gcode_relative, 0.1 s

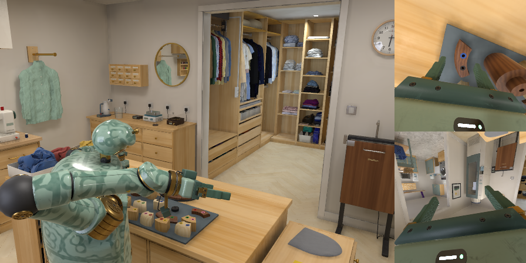R 400 -354 1296, 96 6 -29, -12 97 -21, 110. L 110 685 948, 0 0 -100, 78 -62 0, 66. Base. Camera 151 -1141 1671, 23 95 -23, 97 -23 1

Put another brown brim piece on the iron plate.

T2 G91 G1 X0.1 Y0.3 Z-14.6 A-0.1 B-0.2 C-0.7 S66.4
